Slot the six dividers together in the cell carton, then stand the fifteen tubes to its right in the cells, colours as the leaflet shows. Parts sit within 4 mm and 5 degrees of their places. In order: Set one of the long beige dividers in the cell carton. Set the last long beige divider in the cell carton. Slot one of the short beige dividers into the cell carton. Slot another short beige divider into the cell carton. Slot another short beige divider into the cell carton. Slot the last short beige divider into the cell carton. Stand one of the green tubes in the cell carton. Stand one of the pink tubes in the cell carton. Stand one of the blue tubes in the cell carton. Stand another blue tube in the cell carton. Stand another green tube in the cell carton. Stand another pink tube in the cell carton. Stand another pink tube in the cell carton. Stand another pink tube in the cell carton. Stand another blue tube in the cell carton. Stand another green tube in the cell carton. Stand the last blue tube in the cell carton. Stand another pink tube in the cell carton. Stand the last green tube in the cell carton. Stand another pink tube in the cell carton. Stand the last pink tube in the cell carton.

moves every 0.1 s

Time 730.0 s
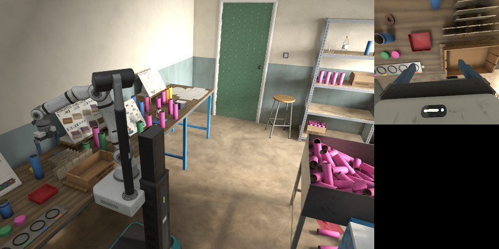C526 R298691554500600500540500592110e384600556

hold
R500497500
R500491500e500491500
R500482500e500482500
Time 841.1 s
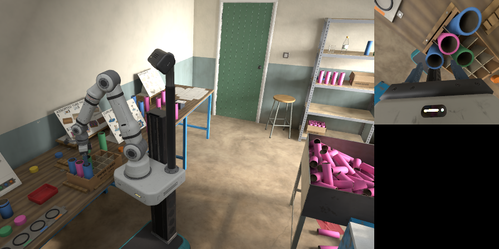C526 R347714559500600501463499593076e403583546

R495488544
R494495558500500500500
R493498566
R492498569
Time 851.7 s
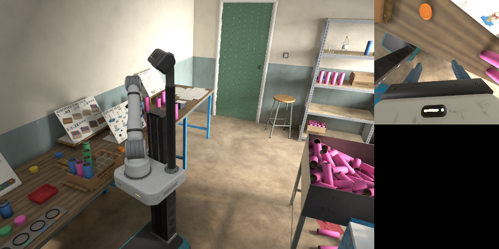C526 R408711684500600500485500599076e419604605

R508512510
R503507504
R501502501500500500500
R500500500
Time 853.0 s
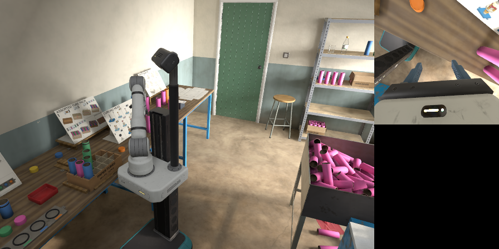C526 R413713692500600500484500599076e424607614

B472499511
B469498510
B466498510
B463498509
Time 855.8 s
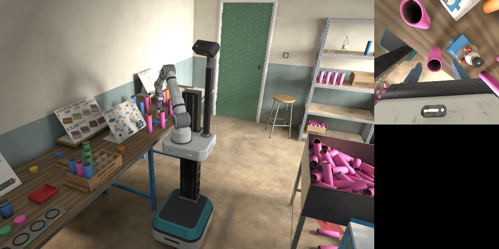C526 R437714777500600500461500592076e466607703

B494492490
hold
hold
hold
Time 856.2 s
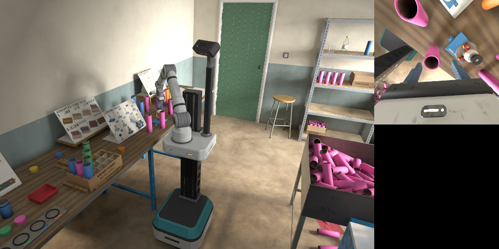C526 R438714779500600500462500593076e467607705

hold
hold
R503503497 B500500500
R506508494
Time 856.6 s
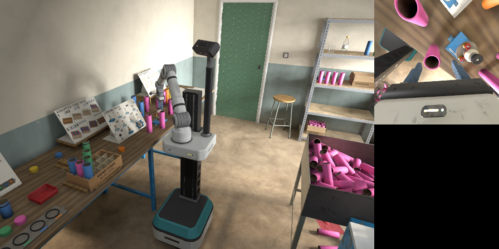C526 R439714779500600500462500593076e467607705

R507517493
R507525494500501500494
R504529495
R502527498
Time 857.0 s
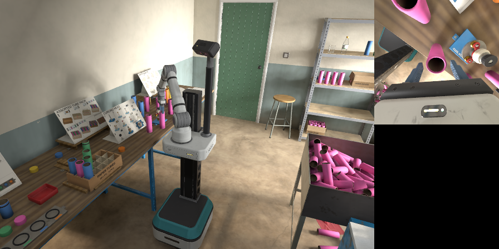C526 R442722776500600500463500593070e467609707

R500521499
R500514500501500500481
R500507500
R500502500500500500500
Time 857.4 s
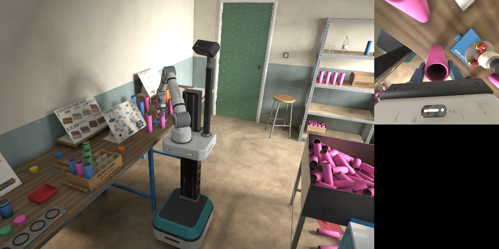C526 R442730776500600501463499593054e466611710

hold
hold
hold
R500492499
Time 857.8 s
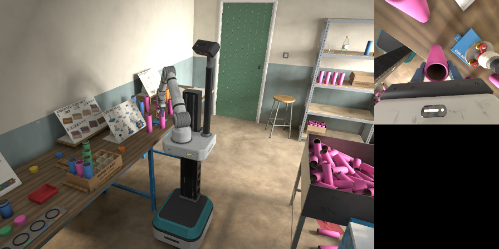C526 R442730776500600500463500593053e466612710

R499482499
R499465500
R500451500
R500440500
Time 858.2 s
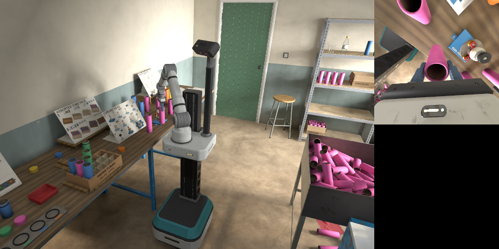C526 R442714776500600501463500593053e468606705

R500436499
R498442496
R497454490
R494470476
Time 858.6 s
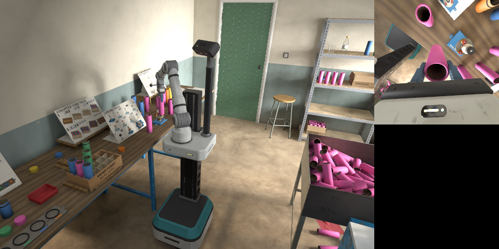C526 R441693774500600501463500593053e472597695

R491482461
R487489447
R483491438
R480493434
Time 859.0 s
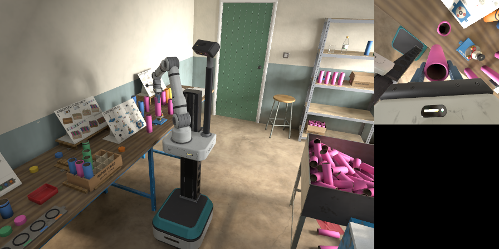C526 R435686749501600501463499593053e474588678

R478493434
R476493435
R474493436
R471494438
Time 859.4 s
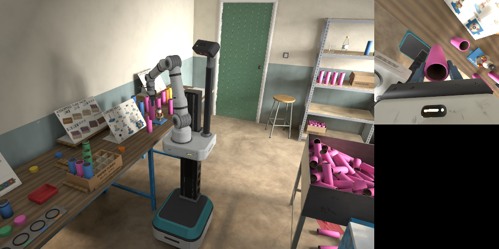C526 R425684722501600501463499593053e477582660

R468494439
R466493440
R464493440
R462494442
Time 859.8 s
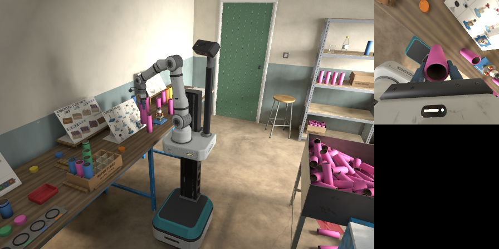C526 R411681696501600501463499593053e479581650

R460494443
R458493444
R457493444
R456494445
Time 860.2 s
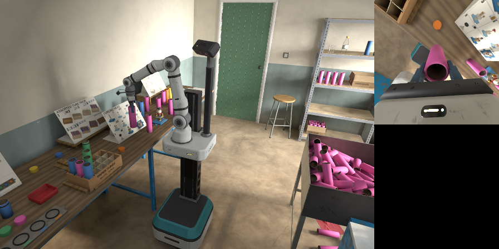C526 R396678675501600501463499593053e475581647

R455494446
R454494447
R454494447
R454494447
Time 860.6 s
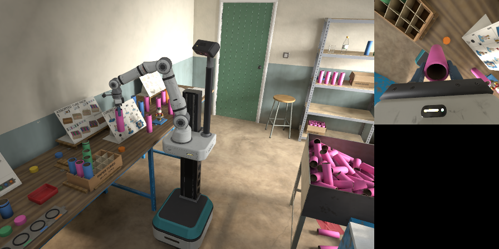C526 R378676652501600501463499593053e463584644

R454494446
R455495446
R455495446499499501500
R455494446
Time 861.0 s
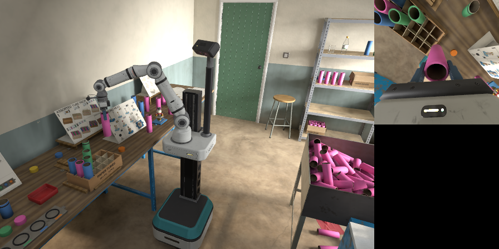C526 R357673626500600501463499593053e448590637

R455494446
R456496445
R457497444
R458499444
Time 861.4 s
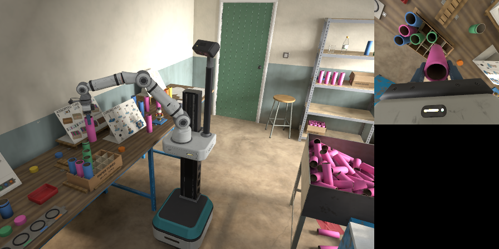C526 R341671605500600501463499593053e431602626

R460501445
R466505452
R474510462
R483520477
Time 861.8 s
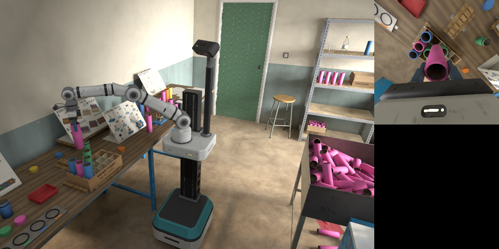C526 R326673583500600501463499593053e415622614

R491528488
R497526496
R499517499
R500508500
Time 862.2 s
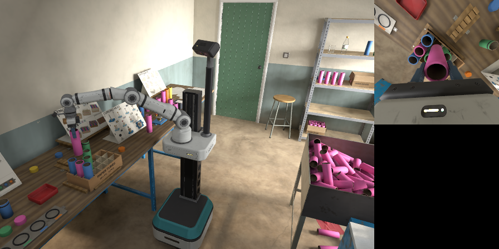C526 R325683581500600500463500593053e412626612

hold
hold
hold
R500508501
R500518502
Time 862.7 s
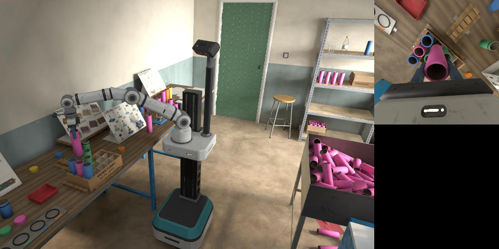C526 R325683581500600500463500593053e412626613

R501533502
R501543501
R500543500
R500535500500501500500
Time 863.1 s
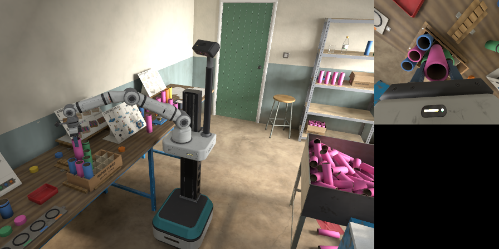C526 R325701582500600500462500593053e411628612

R501525500
R501517501500500500500
R500513500
R500511500
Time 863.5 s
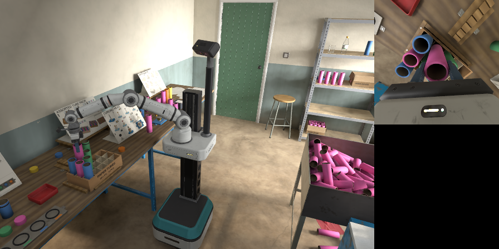C526 R325709582500600500463500593053e410630612

R500506500
hold
hold
hold
R500500500
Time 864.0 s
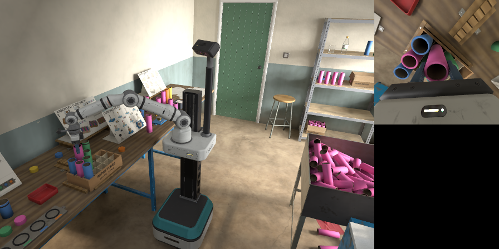C526 R325711582500600500463500593053e410630612

R500504500
R500511500
R500522500
R500534500
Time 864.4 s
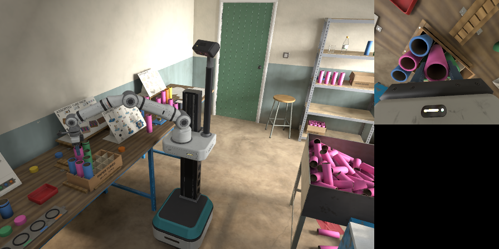C526 R325716582500600500463500593053e409632612

R501536500
R501528501
R500516500
R500508500
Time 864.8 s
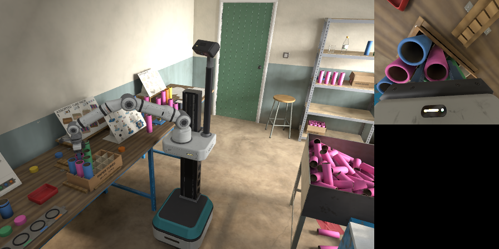C526 R325728582500600500463500593053e407637611

R500503500500500500513
hold
hold
hold
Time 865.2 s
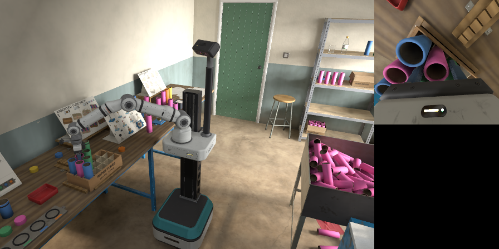C526 R325729582500600500463500593065e406637611

hold
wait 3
R500496500
R500489500
R500476501
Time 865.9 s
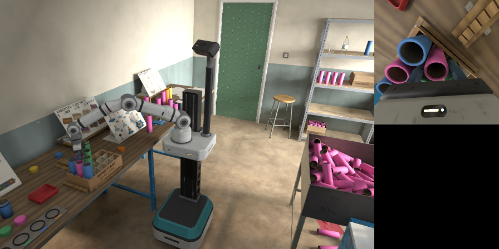C526 R325728582500600500463500593066e407636611

R501463502
R504462508500500500510
R509470517
R516482530
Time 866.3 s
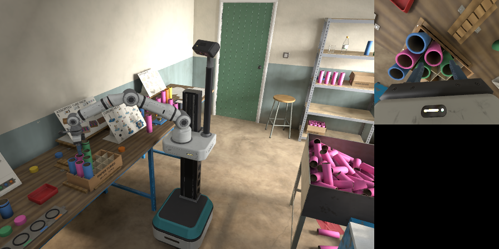C526 R326714584500600500463500593066e411627614

R523491544
R529496555
R531497560
R532498561
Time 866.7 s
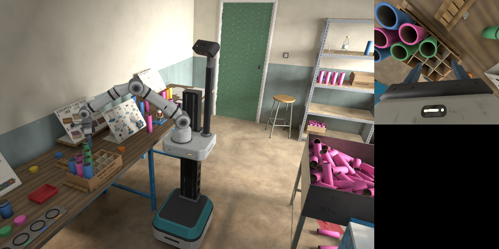C526 R338711607500600500463500593076e420612625

R532499561
R532499561
R532498561
R532498560
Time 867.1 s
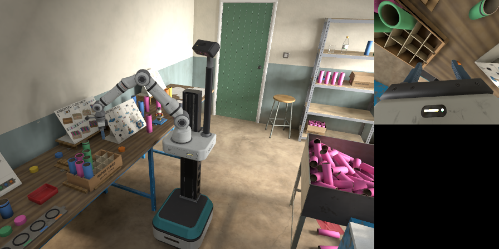C526 R352710634500600500463500593076e429601638

R532499561
R532499561
R532498561
R532498561
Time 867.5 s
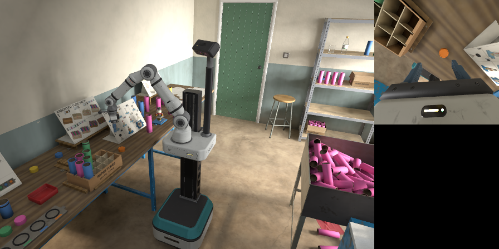C526 R365710660500600500463500593076e438595649

R531499561
R531499561
R532499561
R532498561
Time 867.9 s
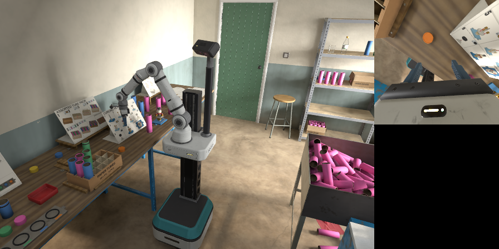C526 R379709686500600500463500593076e446593660

R532499562
R531499562
R531499562
R531499562
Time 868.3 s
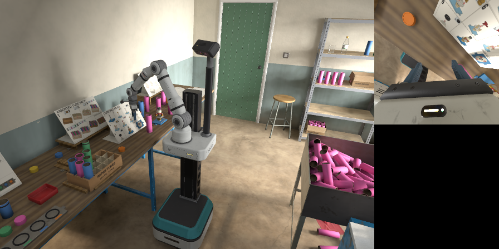C526 R392709713500600500463500593076e451593671

R531499562
R531499562
R532499561
R529502556
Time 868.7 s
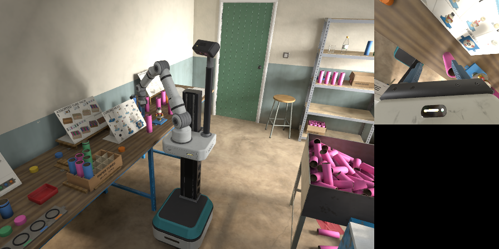C526 R404709735500600500463500593076e456596683

R524506547
R516509534
R508511519
R503510508
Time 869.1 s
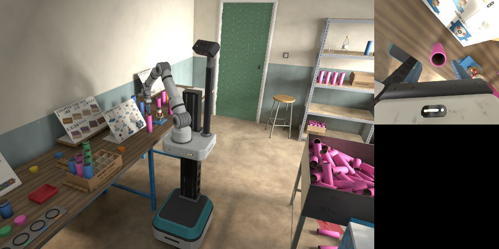C526 R413711753500600500463500593076e457600692

R500505503
hold
hold
hold
hold
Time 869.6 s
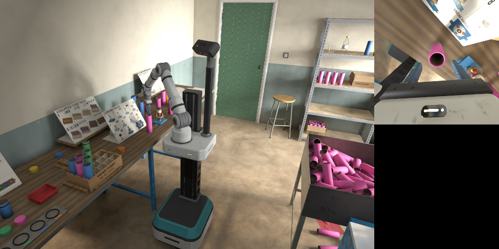C526 R413713754500600500463500593076e456601693

R500508500
R500518500500500500494
R500529501
R499534501
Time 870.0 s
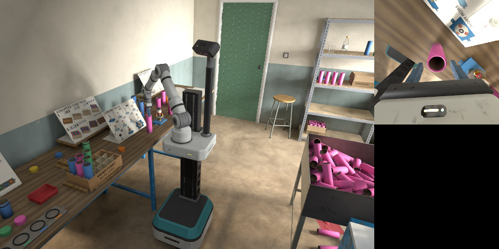C526 R413722755500600500463500593070e454604695

R500530500
R500522499501500500481
R500511499
R500503499500500500500
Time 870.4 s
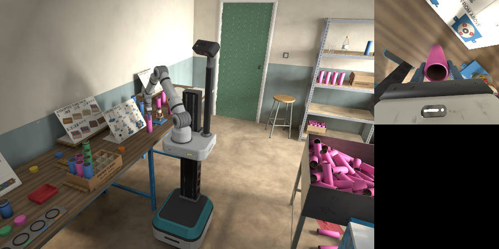C526 R413730755501600501463500593053e452608699

hold
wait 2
R500498500
R500492500
R500482500
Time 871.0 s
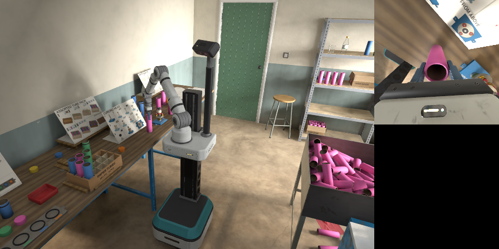C526 R413730755500600500463500593053e452608699

R500464500
R500449500
R500438500
R499434499
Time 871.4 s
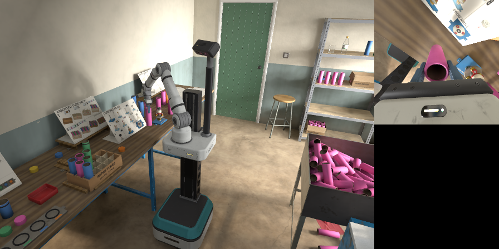C526 R413713755500600501463500593053e457600691

R497442494
R495455487
R490471472
R485483457
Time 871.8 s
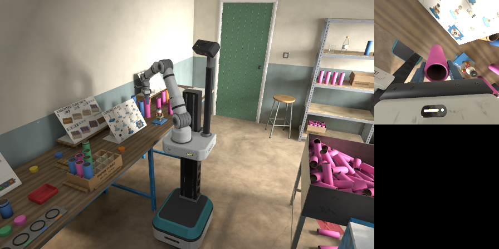C526 R411689749500600501463499593053e462593681

R480490443
R478492435
R477492432
R477492433
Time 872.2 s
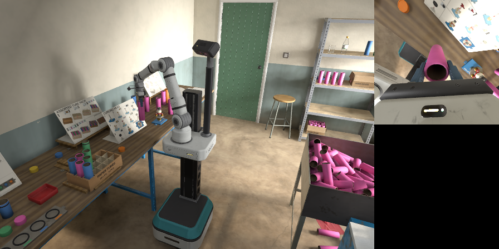C526 R402685722501600501463499593053e464586666

R477493433
R477493433
R477493432
R476493432
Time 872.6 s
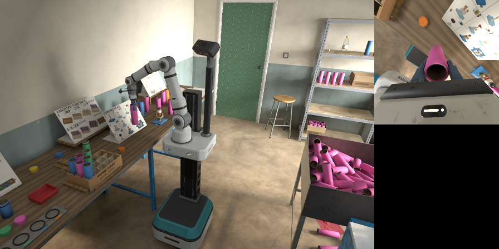C526 R394683697501600501463499593053e467583654

R476493432
R476492433
R477492433
R476493432
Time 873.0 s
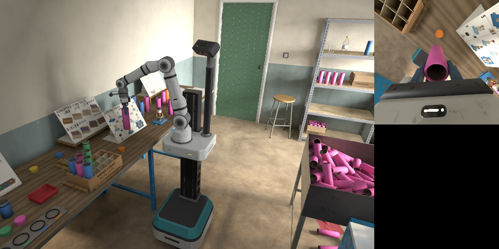C526 R384679664501600501463499593053e466583647

R476494432
R476493432
R476493432
R476493432
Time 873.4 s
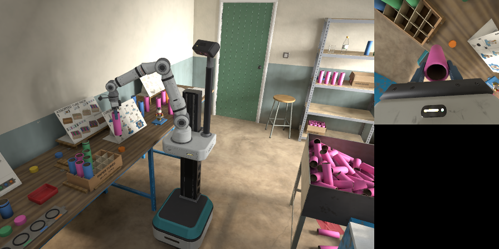C526 R374676635501600501463499593053e460585639

R476493432
R476493432
R476493433
R475494433
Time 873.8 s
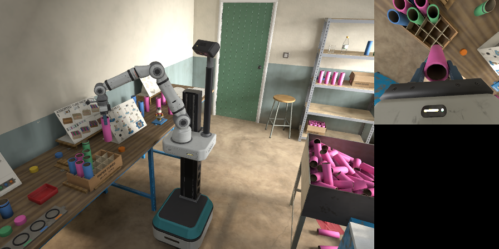C526 R365673606500600501463499593053e450589630

R475495432
R476496433
R480500441
R484507453
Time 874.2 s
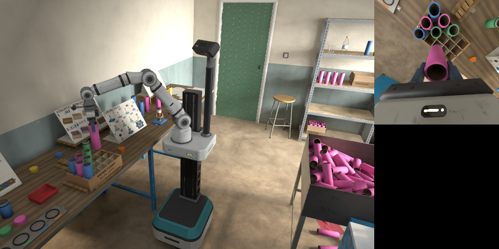C526 R356671579500600501463499593053e439598616

R489518470
R493527484
R497526494
R499519499
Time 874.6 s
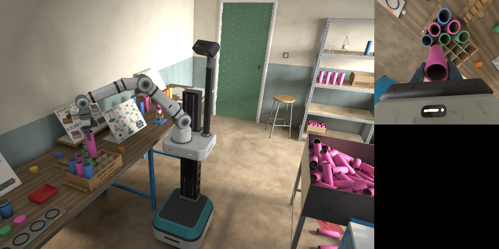C526 R353680570500600501463499593053e433604611

R500510500
hold
hold
hold
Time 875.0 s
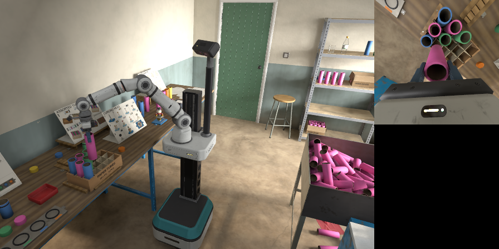C526 R353683570500600501463499593053e433605611

R501505501
R501513501
R500525500
R500534500
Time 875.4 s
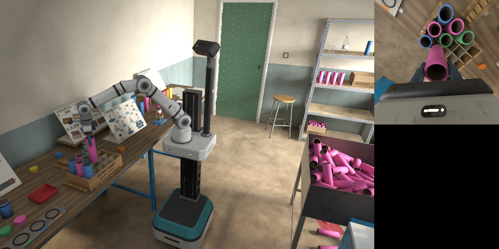C526 R353691570500600501463499593053e432606610

R500540500
R500538500
R500530500
R500521501
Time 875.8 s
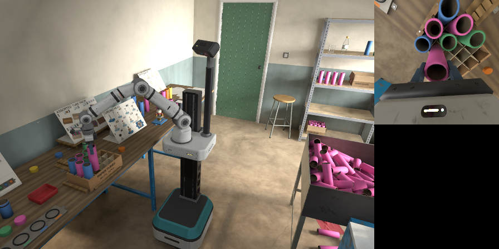C526 R353705570500600501463499593053e428610608

R500515501
R501513500
R501510500
R500508500
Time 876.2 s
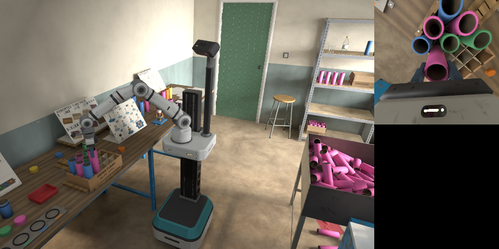C526 R353710570500600501463499593053e427611608

R500505500
hold
hold
hold
R500507501
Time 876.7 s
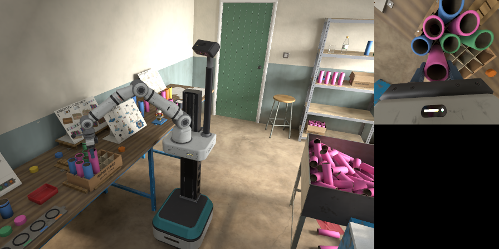C526 R353712570500600501463499593053e426612607

R500516501
R500529500
R500536500
R500532500
